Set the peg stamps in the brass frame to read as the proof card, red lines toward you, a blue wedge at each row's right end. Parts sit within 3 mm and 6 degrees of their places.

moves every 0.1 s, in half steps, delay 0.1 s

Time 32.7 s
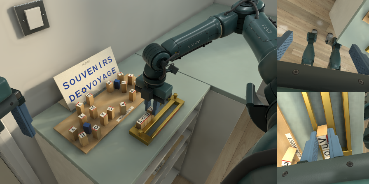C541 R512630371500600500580500440019e580555401 L450572288500600499538501592110e464528216

R498508499
R498504499
hold
hold
hold
R498500499500500500510
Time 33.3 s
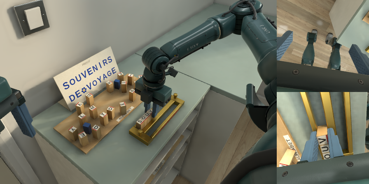C541 R512632371500600500580500440019e579556401 L450572288500600499538501592110e464528216

R498500499500500500509
hold
hold
R502488501
R500466500
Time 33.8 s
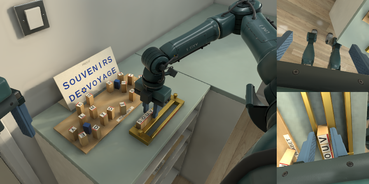C541 R512632371500600500580500440028e578555401 L450572288500600499538501592110e464528216

R491456501500490500500
R479464505500476500500
R457476512500452500500e465478497
R432488517498422499500
R416494520498404499500
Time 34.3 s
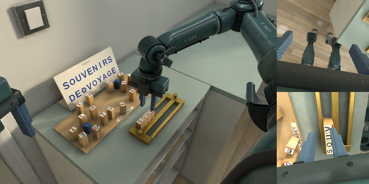C541 R507624372500600500589500455028e576552400 L450572288500600499538501592110e464528216

R414498519500402500500
R430500517499418502500
R453500512499442502500
R473500509499468502500
R488500504502486501500
